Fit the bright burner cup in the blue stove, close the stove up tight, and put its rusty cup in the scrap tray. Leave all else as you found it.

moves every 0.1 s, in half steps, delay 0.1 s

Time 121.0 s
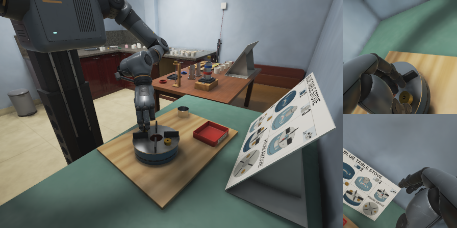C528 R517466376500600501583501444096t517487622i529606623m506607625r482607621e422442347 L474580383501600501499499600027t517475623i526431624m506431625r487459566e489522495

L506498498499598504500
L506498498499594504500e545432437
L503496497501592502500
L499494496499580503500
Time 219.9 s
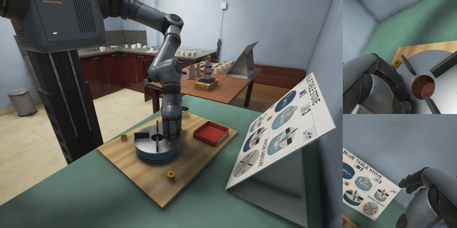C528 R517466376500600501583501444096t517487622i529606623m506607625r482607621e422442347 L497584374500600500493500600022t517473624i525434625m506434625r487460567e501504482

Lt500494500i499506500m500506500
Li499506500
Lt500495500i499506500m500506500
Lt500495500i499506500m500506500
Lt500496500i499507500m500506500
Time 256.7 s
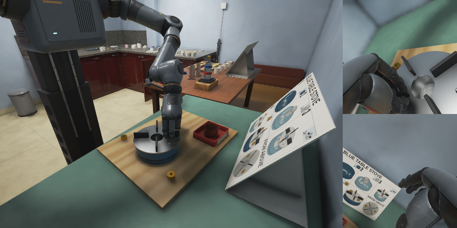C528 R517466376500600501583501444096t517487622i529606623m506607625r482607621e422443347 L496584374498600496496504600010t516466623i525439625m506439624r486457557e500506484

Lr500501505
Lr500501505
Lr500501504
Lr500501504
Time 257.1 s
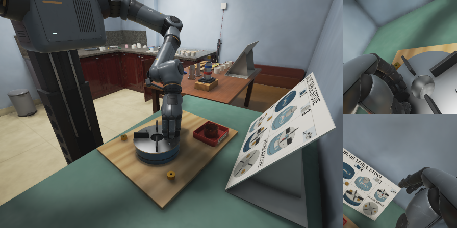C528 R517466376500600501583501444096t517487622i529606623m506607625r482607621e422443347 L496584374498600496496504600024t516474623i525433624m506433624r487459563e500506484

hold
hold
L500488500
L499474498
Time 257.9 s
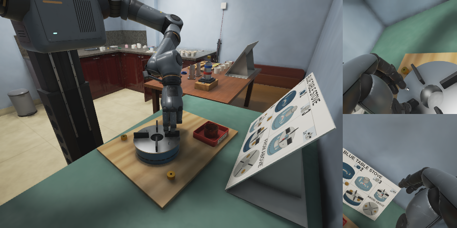C528 R517466376500600501583501444096t517487622i529606623m506607625r482607621e422443347 L496574371498600496482503598026t516475623i525432624m506431624r487460567e500505483

L503488431504432499500e474554427
L505496424503424497500e464554407
L503498420503420497500e456546390
L503500420501420497500e448532378
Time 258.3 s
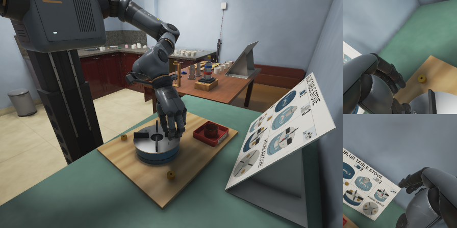C528 R517466376500600501583501444096t517487622i529606623m506607625r482607621e422442347 L498573355500600498434501575027t516475623i526431625m506431624r487460567e493516465

L503504425501424497500e439518377
L503508431501430497500e432504382
L501526451502448499500
L501544468502466499500
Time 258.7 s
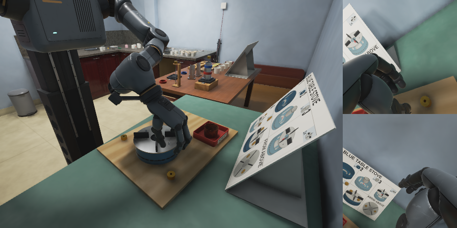C528 R517466376500600501583501444096t517487622i529606623m506607625r482607621e422442347 L498575342500600499408500538027t516475623i526431625m506431624r487460567e483518446

L501558485
L501560496499496498500
L501552502
L500534500
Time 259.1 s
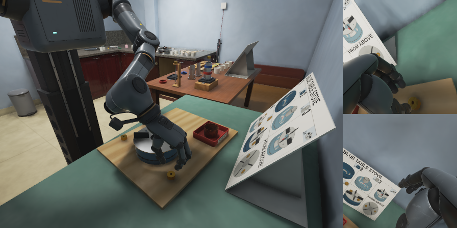C528 R517466376500600501583501444096t517487622i529606624m506607625r482607621e422442347 L498588340500600500404499528027t516475623i526431625m506431624r487460567e473520436

L500516500
hold
hold
hold
L501506502
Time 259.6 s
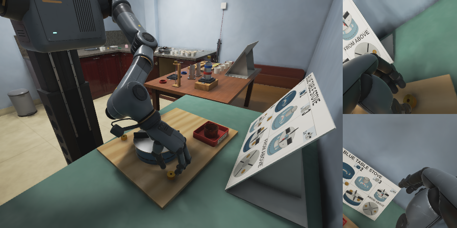C528 R517466376500600501583501444096t517487622i529606623m506607625r482607621e422442347 L499590340500600500404500529027t516475623i526431625m506431624r487460567e472521436

L500512500
L500520500
L500524500
L500524500
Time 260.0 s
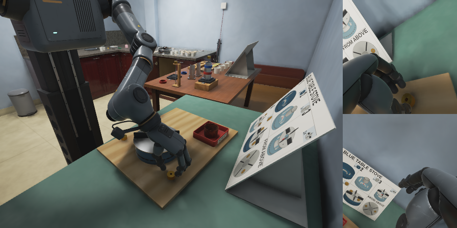C528 R517466376500600501583501444096t517487622i529606623m506607625r482607621e422442347 L499592340500600500404500529027t516475623i526431625m506431624r487460567e471521435

L500520500
L500516500
L500510500
hold
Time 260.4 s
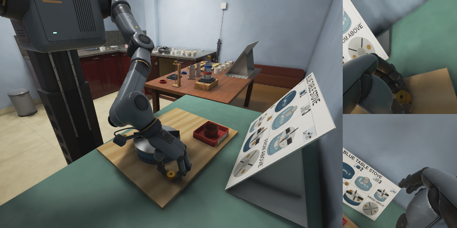C528 R517466376500600501583501444096t517487622i529606623m506607625r482607621e422442347 L499597340500600500404500529027t516475623i526431625m506431624r487460567e468522434

hold
Lt501498500i500502500m500502500
Lt501496500i500504500m500504500
Li500504500
Lt500497500i500505500m500504500
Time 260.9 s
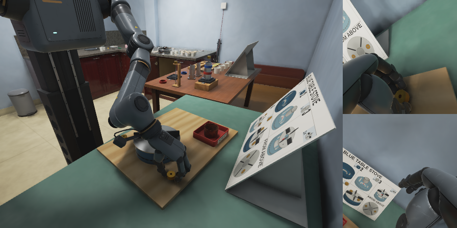C528 R517466376500600501583501444096t517487622i529606623m506607625r482607621e422442347 L499597340500600500404500529021t517472623i525434625m506434624r487460567e468522434

Lt500497500i500505500m500504500
Lt500502500i500505500m500504500
Lt500499500i500501500m500501500
Lt501492498i500503499m500502499r500500498
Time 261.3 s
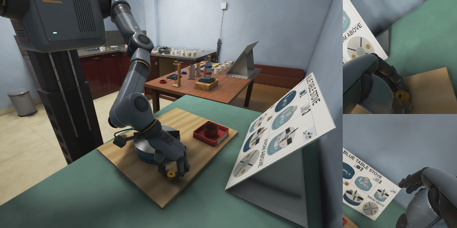C528 R517466376500600501583501444096t517487622i529606623m506607625r482607621e422442347 L499597340500600500404500529019t517473623i525438625m506437624r487460567e468522434

Lt501484496i500505498m500504498r500500497
Lt502482495i499507497m500506497
Lt502483495i499509497m500508497r500500497
Lm500509497r500500497
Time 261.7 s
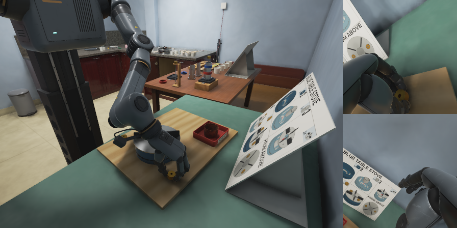C528 R517466376500600501583501444096t517487622i529606623m506607625r482607621e422442347 L499598340500600500404500528016t517469623i525438624m506436624r487460564e468522434

L500500500t502483495
Lr500500497
Li499509497
Lm500509496r500500497
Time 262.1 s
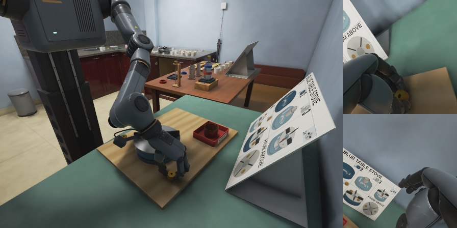C528 R517466376500600501583501444096t517487622i529606623m506607625r482607621e422442347 L499598340500600500404500529015t517469623i525438624m506437624r487460560e468522434

L500490500r500499497
L500476500
L500454500e529488511
L500436500r500499499e534484513
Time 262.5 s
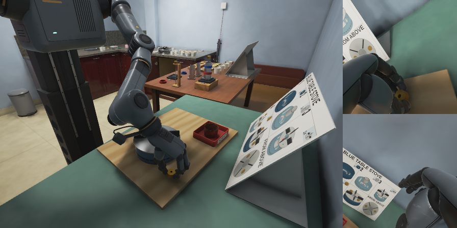C528 R517466375500600501583501444096t517487622i529606623m506607625r482607621e422442347 L499593340500600500404500529015t517470623i525438624m506437624r487459557e471521435

L501424502500498500500e534482513
L499424504500494500500e527482511
L499434515500484500500
L498450529500470500500
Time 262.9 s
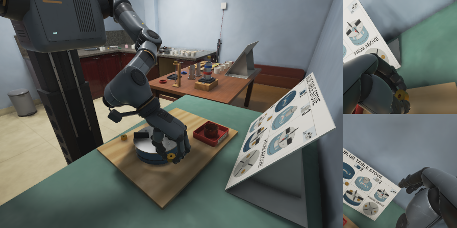C528 R517466376500600501583501444096t517487622i529606623m506607625r482607621e422442347 L499579340500600499403500525015t517470623i525438624m506437624r487458557e476519437

L495470544502452499500
L496486559502436499500
L494498566500426500500
L495502568500426500500e478520499
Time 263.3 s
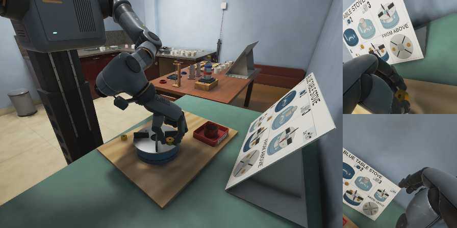C528 R517466376500600501583501444096t517487622i529606623m506607625r482607621e422442347 L498573352500600499402500480015t517470623i525438624m506437624r487458557e475522439

L496510559502436499500e482516498
L496516548503448501500
L496518531503468501500
L499516515502484499500
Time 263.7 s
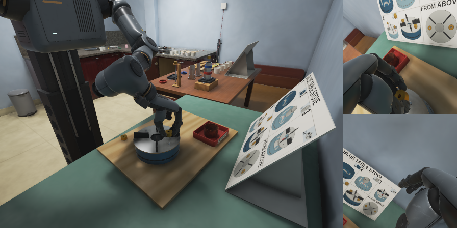C528 R517466376500600501583501444096t517487622i529606623m506607625r482607621e422443347 L497575363500600499416499446015t517470623i525438624m506437624r487458557e471525439

L499510504
hold
hold
hold
L501508502
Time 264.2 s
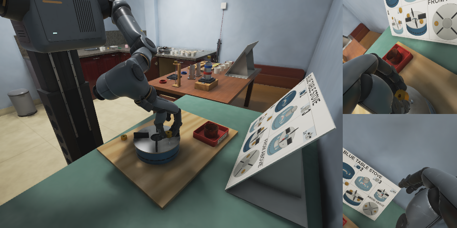C528 R517466376500600501583501444096t517487622i529606624m506607625r482607621e422443347 L497577363500600500417500444015t517470623i525438624m506437624r487458557e471526439

L501516502
L501524502
L503526501
L503522503
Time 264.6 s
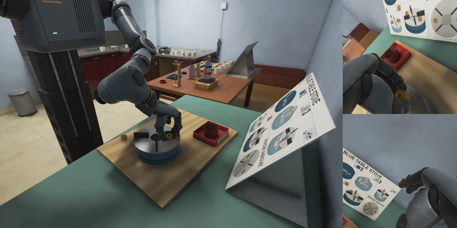C528 R517466376500600501583501444096t517487622i529606623m506607625r482607621e422443347 L498581364500600500417500444015t517470623i525438624m506437624r487458557e469526439

L501514502
L500508500
L501504502
L499502503
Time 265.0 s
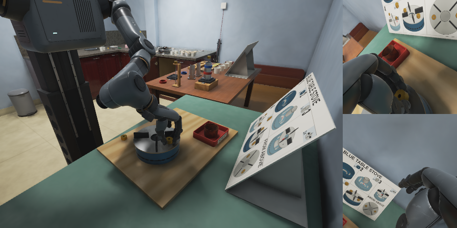C528 R517466376500600501583501444096t517487622i529606623m506607625r482607621e422443347 L498583363500600500417500444015t517470623i525438624m506437624r487458557e469527439

hold
hold
L499502503500516500500
L499502503500534500500
L499502503501556502500e539504550
